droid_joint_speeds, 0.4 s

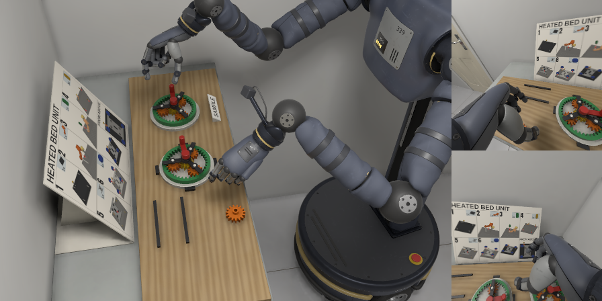R joints 58 3 -16 86 5 -98 58, 701 -125 261, 26 39 -89, 83 -55 0, 38, tips 15 10 124, 15 82 126, 6 44 74, -10 40 66, -21 39 59. L joints 48 29 -40 105 26 -87 79, 626 134 151, 20 -39 -90, -89 -46 0, 38, tips 15 -10 124, 15 -83 125, 6 -44 74, -10 -40 66, -22 -39 59. Torso joints 681. Camera 886 908 1096, -22 -64 -73, -94 34 -1

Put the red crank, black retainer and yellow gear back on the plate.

done
